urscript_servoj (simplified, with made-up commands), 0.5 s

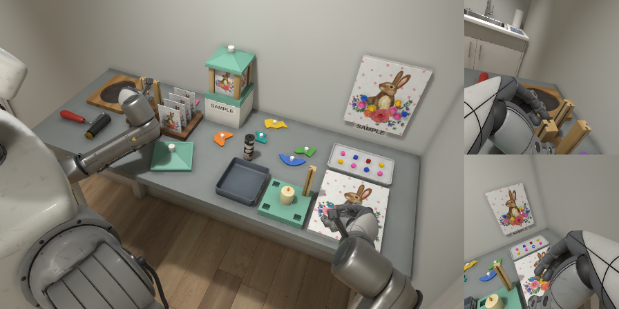R joints 6 39 19 111 -117 70 -139, 572 -328 209, 26 70 -67, 94 -34 0, 30, tips 15 27 134, 25 74 135, 6 74 135, -11 74 131. L joints 10 20 -13 107 -40 -95 138, 594 452 127, 78 29 -56, 36 -93 0, 34, tips 14 -25 134, 26 -76 136, 7 -76 136, -11 -43 71. Torso joints 798. Base. Camera 38 -484 892, 52 48 -71, 69 -72 3
right: servoj([0.1049, 0.6780, 0.3395, 1.9433, -2.0356, 1.2229, -2.4309])
right: rq_move(180)
right: set_thumb([0.015, 0.027, 0.134])
right: set_index([0.025, 0.074, 0.135])
right: set_middle([0.006, 0.074, 0.135])
right: set_ring([-0.011, 0.074, 0.131])
left: servoj([0.1750, 0.3515, -0.2263, 1.8681, -0.6974, -1.6543, 2.4015])
left: rq_move(171)
left: set_thumb([0.014, -0.025, 0.134])
left: set_index([0.026, -0.076, 0.136])
left: set_middle([0.007, -0.076, 0.136])
left: set_ring([-0.011, -0.043, 0.071])
set_torso([0.798])
set_base([0.000, 0.000, 0.0000])

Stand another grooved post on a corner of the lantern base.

right: set_thumb([0.014, 0.027, 0.134])
right: set_index([0.025, 0.073, 0.135])
left: servoj([0.1751, 0.3514, -0.2260, 1.8695, -0.6968, -1.6553, 2.4002])
left: rq_move(213)
left: set_thumb([0.016, -0.034, 0.134])
left: set_index([0.026, -0.066, 0.136])
left: set_middle([0.007, -0.066, 0.136])
set_base([0.000, 0.000, -0.0004])
